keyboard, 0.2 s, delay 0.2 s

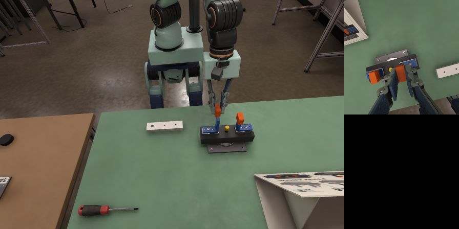R 101 496 426, -1 98 -20, -100 0 2, 17. Base. Camera 705, -8 77 63, 99 10 0

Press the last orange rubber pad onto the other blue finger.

> x16
